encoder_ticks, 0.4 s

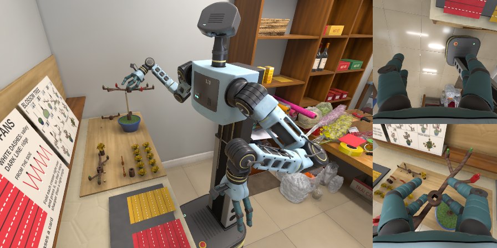R joints -20 36 74 108 87 -94 47, 337 -564 371, 80 21 -56, 26 -97 0, 47, tips 19 -32 132, 19 32 131, -19 21 130, -19 -21 130. L joints -38 43 39 139 59 -110 102, 259 397 216, 0 0 -100, 0 -100 0, 112, tips 19 66 131, 19 -66 131, -19 -66 131, -19 66 131. Torso joints 781. Base. Camera 600 696 751, -43 -77 -47, -88 48 2
1824,2455,2890,3279,3033,978,2588,47,19,-32,132,19,32,131,-19,21,130,-19,-21,130,1611,2532,2497,3624,2717,798,3210,112,19,66,131,19,-66,131,-19,-66,131,-19,66,131,781,0,0,2048

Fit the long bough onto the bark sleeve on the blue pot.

1818,2718,2850,2822,3174,885,2292,48,19,-32,132,19,32,131,-19,4,124,-19,-5,124,1612,2533,2497,3624,2718,798,3210,112,19,66,131,19,-66,131,-19,-66,131,-19,66,131,781,0,0,2048
